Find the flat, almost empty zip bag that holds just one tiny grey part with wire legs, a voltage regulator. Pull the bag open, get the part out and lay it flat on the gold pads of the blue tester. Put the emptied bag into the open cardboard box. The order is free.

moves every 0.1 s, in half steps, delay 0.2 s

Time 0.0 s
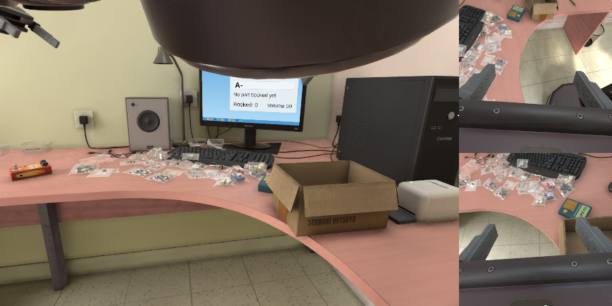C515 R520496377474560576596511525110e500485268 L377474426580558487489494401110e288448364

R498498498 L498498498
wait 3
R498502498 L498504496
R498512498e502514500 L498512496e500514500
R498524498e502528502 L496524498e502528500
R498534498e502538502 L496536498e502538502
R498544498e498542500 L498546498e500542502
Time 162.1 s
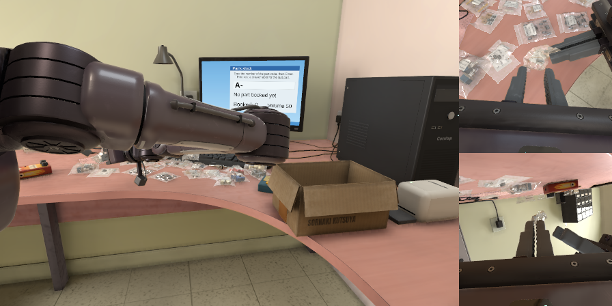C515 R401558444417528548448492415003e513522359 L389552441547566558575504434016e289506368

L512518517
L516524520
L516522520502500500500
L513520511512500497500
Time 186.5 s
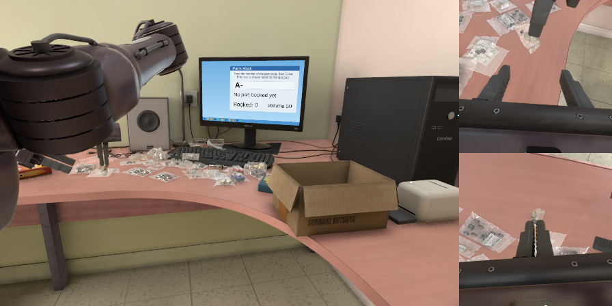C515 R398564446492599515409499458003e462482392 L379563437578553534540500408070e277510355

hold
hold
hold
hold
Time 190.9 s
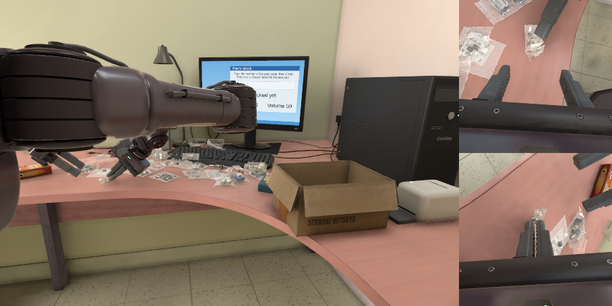C515 R402575445427567512435426514003e500512377 L383567440566571525535500406070e287504366

R500496496500500500510
R502492496500500500508
R504492498
R506492497
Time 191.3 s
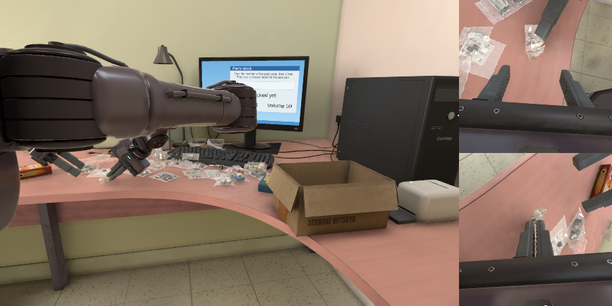C515 R403574445427567512435426514003e500511377 L383567440566571525535500406070e287504366

R517488496
R527482495
R531480493
R531482493
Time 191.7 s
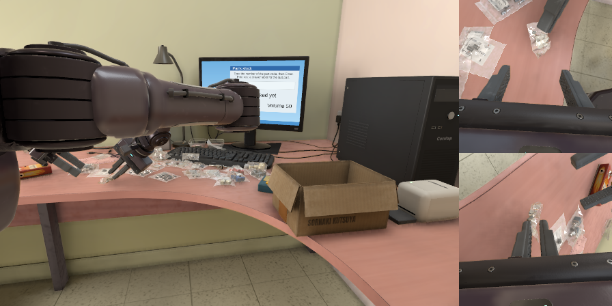C515 R406572444427567512435426514011e502510375 L383567440566571525535500406070e287504366

R519490496
hold
hold
hold
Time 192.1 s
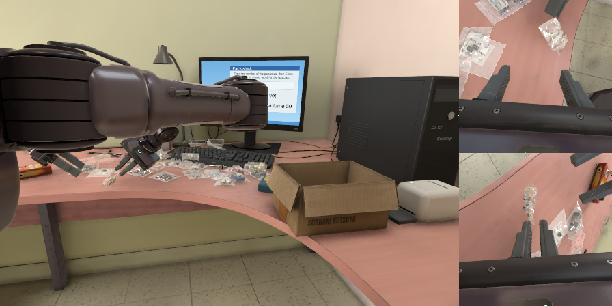C515 R411569444427567513435426514011e505509373 L383567440566571525535500406070e287504366

hold
hold
L498498498
hold
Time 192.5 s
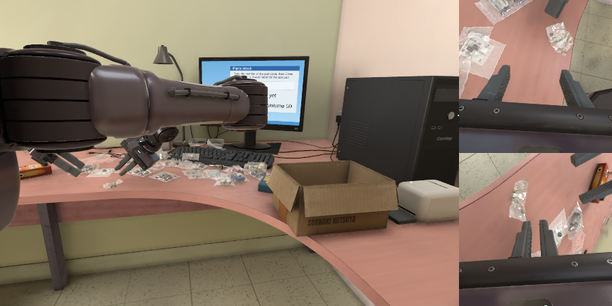C515 R410569444427567512435426514011e505509373 L383567440566571525535500406070e287504366

hold
hold
hold
hold
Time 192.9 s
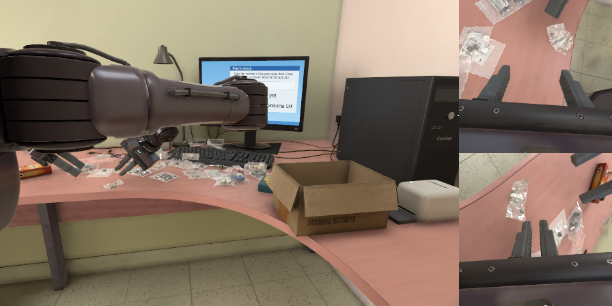C515 R410569444427567512435426514011e505509373 L383567440566571525535500406070e287504366

hold
hold
hold
hold
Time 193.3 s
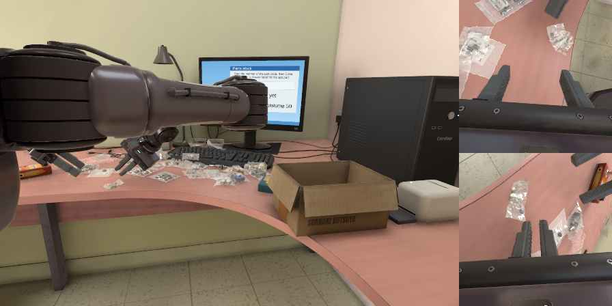C515 R410569444427567512435426514011e505509373 L383567440566571525535500406070e287504366

hold
hold
hold
hold
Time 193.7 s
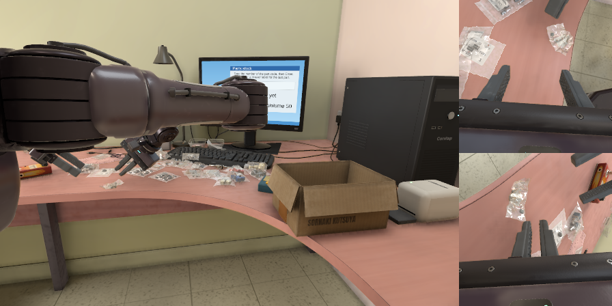C515 R410569444427567512435426514011e505509373 L383567440566571525535500406070e287504366

hold
hold
hold
hold
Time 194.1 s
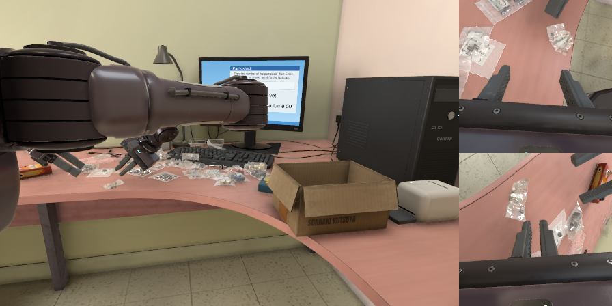C515 R410569444427567512435426514011e505509373 L383567440566571525535500406070e287504366

hold
hold
hold
hold
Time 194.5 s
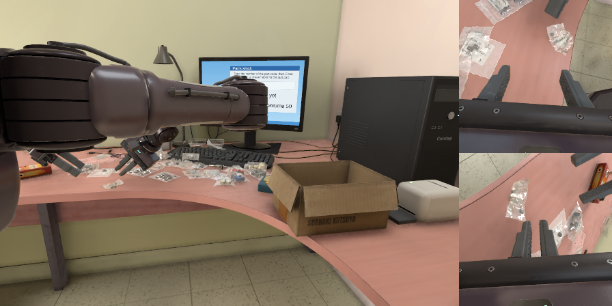C515 R410569444427567512435426514011e505509373 L383567440566571525535500406070e287504366

hold
hold
hold
hold
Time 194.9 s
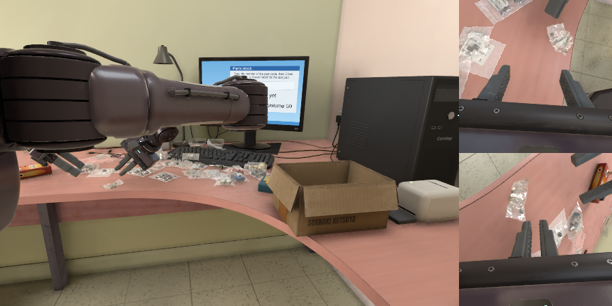C515 R410569444427567512435426514011e505509373 L383567440566571525535500406070e287504366

hold
hold
hold
hold
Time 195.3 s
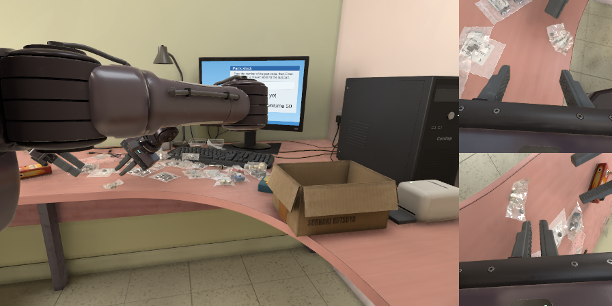C515 R410569444427567512435426514011e505509373 L383567440566571525535500406070e287504366

hold
hold
R500496498502500500529 L502500496500502502460
R504492502510492497500e496488502 L521500494499512510460
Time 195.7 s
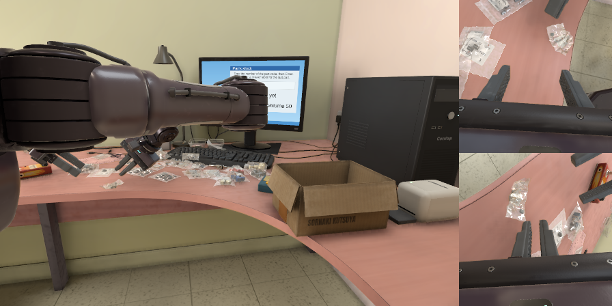C515 R410569444427567512435426514011e505509373 L383567440566571525535500406070e287504366

R509490507521482494500 L543498493498522518460
R513488510527480495500 L551498490498524522500
R513488508527480495500 L551498490496524522500
R511486507527478495500 L551498490496526522460
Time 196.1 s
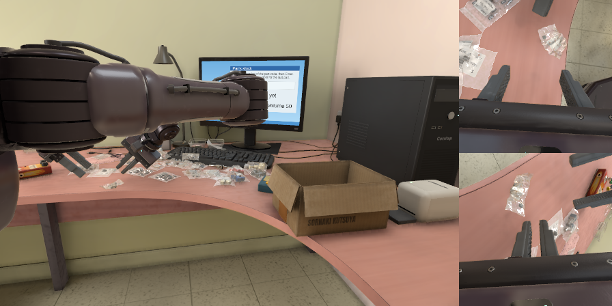C515 R413568446427567514432427494032e505507372 L392567438559580513520501402054e297499374

R511486507527478495500 L549500489498526522460
R511488509527480495500 L543506491498522522468
R511486509529480495500 L537512490498518520500
R511486507527480495500 L533520490500514520500
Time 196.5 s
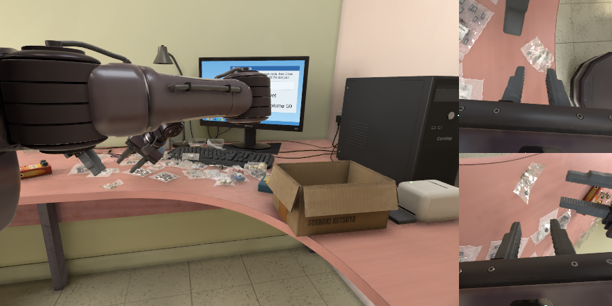C515 R415565448427566516432434468040e506505372 L403568437546589500501500400029e316492382

R509488507527480495500 L529528491502510520500
R509488509527480495500 L525528493502508516500
R509486507527478495500 L519526492502506514500
R509486507527478495500 L509520495501504508500
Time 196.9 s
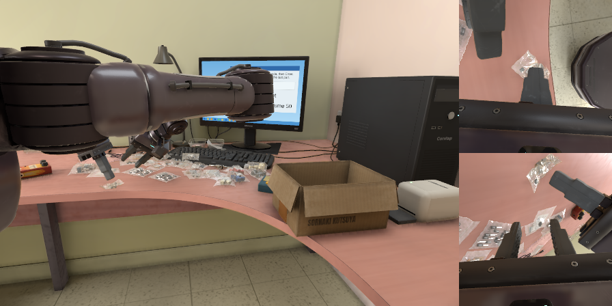C515 R418562450426565519437445445040e507504371 L410574435533594498493500400000e332490385

R509488507525482495500e500486502 L500514496
R506492505515490496500 L498512498
R500496500506496499500 L498512498
R498498498 L498508498
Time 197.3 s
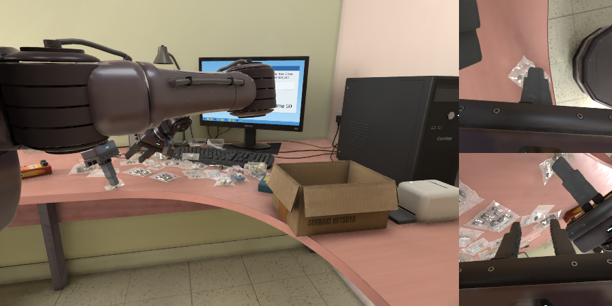C515 R420561452426565520443456430040e507501370 L411578435531595497492500400000e336491385

hold
hold
hold
hold
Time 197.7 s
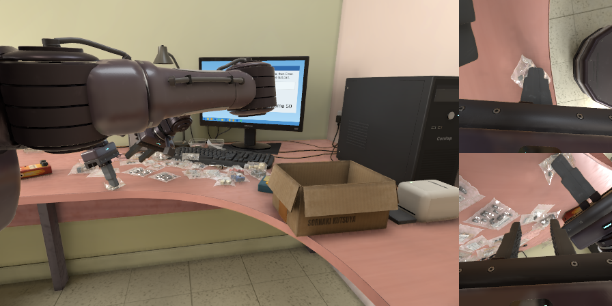C515 R420561452426564520443456430040e507501370 L411578435531595498492500400000e336492385

hold
hold
R496498500
hold
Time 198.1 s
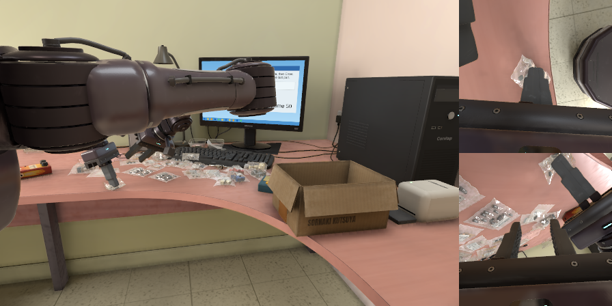C515 R420561452426564520443456430040e507501370 L411578435531595498492500400000e336492385

hold
hold
hold
L491502505
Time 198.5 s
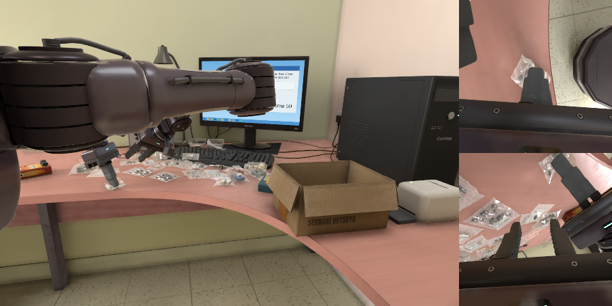C515 R420561452426564520443456430040e507502370 L411578435531595498492500400000e336492385

L484502514
L482502520
L482502520
L482502518
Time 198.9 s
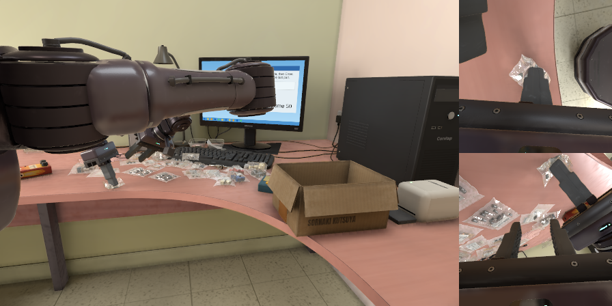C515 R420561452426564520443456430040e507502370 L408578438531595497492500400000e337492385

L482502518
L482502520
L484502518
L489502509
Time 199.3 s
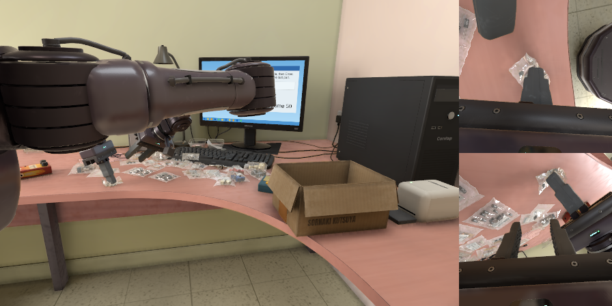C515 R420561452426564520443456430040e507502370 L405578443531595497492500400000e338492385

L494502501
hold
hold
R498498498525478493500
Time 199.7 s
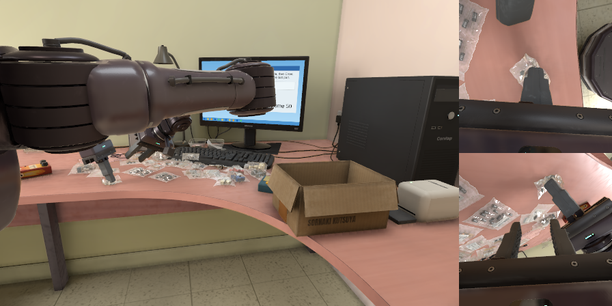C515 R420561452426564520443456430040e507501370 L404578444531595497492500400000e338492385

R498500498550456485500
R498500498558448482500
R498498498560448483500
R498498498560448483500
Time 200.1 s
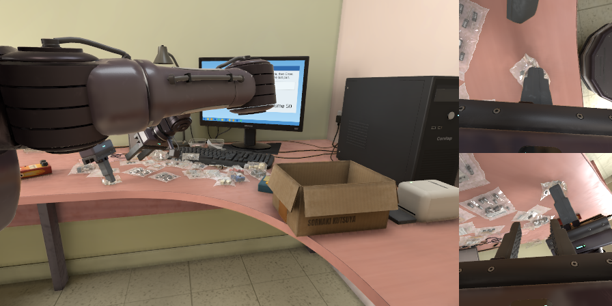C515 R420561452426564520467491406040e507500370 L404578444531595497492500400000e338492385

R500500498558448482500
R498498498560448483500e491482505
R498498498560448485500
R498496498558448484500
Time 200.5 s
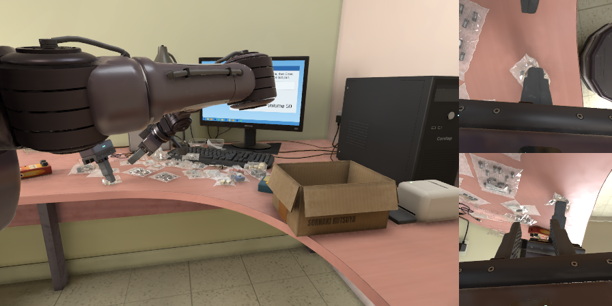C515 R420561452426564520508538408040e506497370 L404578444531595498492500400000e338492385

R498498498558448482500
R498500498560448483500
R498498498560448483500
R498498498560448485500
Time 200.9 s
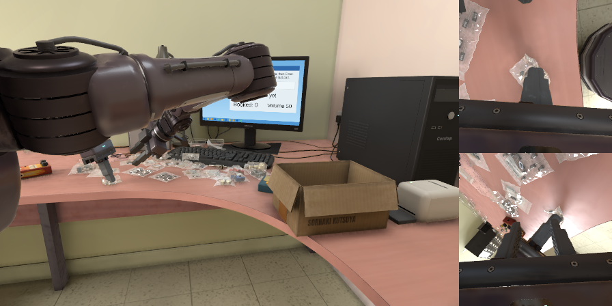C515 R420561452426564519542567438040e506494371 L404578444531595498492500400000e338493385

R498498498560448485500
R498500498558448482500
R498498500558448482500e495498506
R500498500560450483500
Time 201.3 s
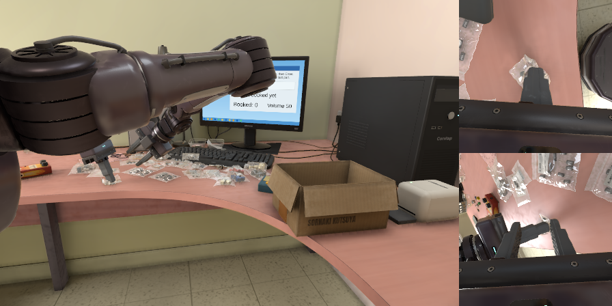C515 R419561452426564519566575503040e505491371 L404578444531595498492500400000e338493385

R500498498560450485500e500504502
R498498498560448485500
R500500498558448482500e495504506
R498498498558448482500
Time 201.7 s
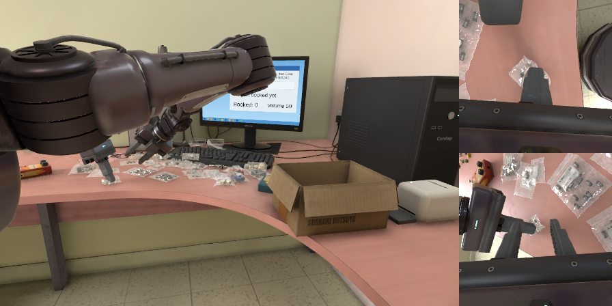C515 R420561452425564520563557553040e505491371 L404578444531595498492500400000e338492385

R498498498560448483500e495500506
R498498498560448483500e498502504
R500498498554452484500
R498498498533470490500
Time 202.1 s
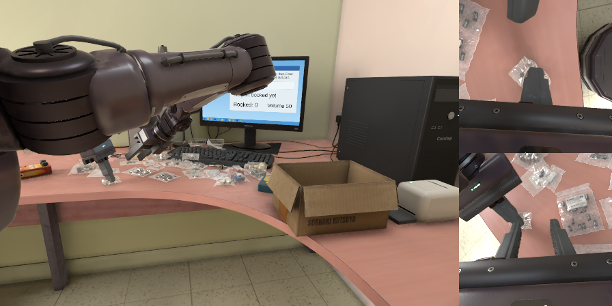C515 R420561452426564519534510594040e505491371 L404578444531595498492500400000e338493385

R498496500512490497500
R498500498
hold
hold
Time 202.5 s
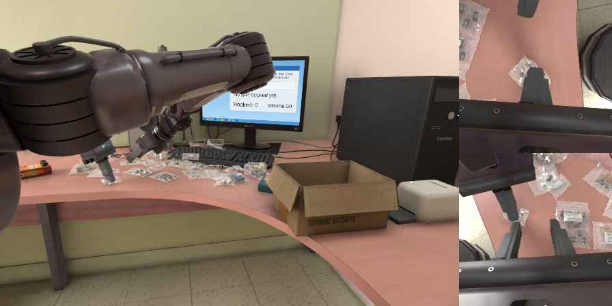C515 R420561452426564519525500597040e505490371 L404578444531595498492500400000e338493385

hold
hold
hold
hold
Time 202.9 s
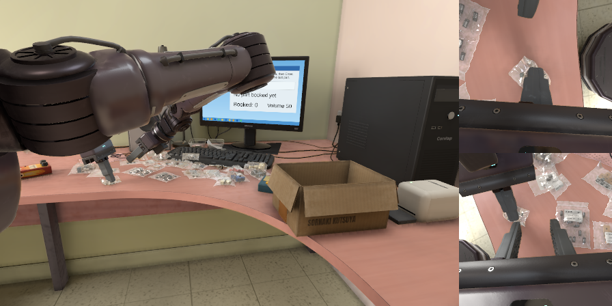C515 R419561452426564519525500597040e505490371 L404578444531595498492500400000e338493385

hold
hold
hold
hold
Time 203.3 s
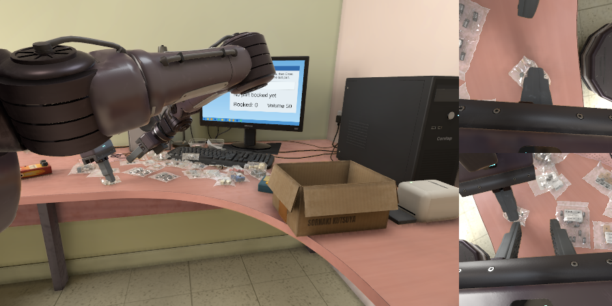C515 R420561452426564519525500597040e505490371 L404578444531595498492500400000e338493385

hold
hold
hold
hold
